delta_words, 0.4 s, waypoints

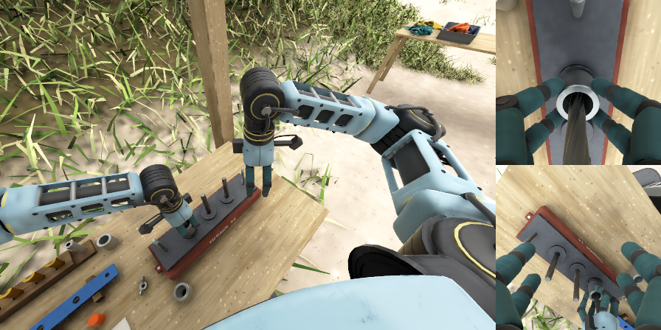R 22 373 274, 0 100 1, 4 1 -100, 84, tips 19 -50 131, 19 50 132, -19 50 131, -19 -50 131. L -195 548 215, -1 100 0, -73 0 69, 25, tips 19 20 130, 19 -21 130, -19 -21 131, -19 21 130. Base. Camera 672, 0 77 64, 100 0 0

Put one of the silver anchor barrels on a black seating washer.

R left 52 down 53 near 56 cw 7 open 2t500499500i500501500m500501500r500499500 L left 2 up 74 near 1 open 63t499532501i500469501m500470500r500530500 B500500500
